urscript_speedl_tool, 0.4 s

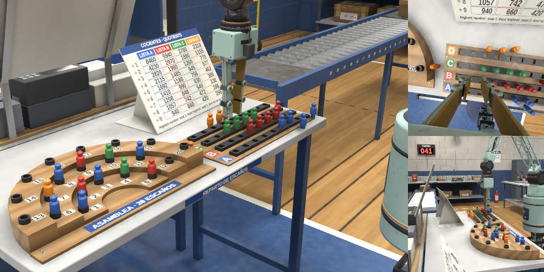R 87 532 1492, -2 100 -1, 64 2 76, 34. Base. Camera 1487, 0 39 92, 100 0 0

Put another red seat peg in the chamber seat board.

speedl(in_tool([-0.037, 0.156, 0.032, 0.00, 0.00, 0.00]), a=5)
rq_move(206)
set_base([0.000, 0.000, 0.000])
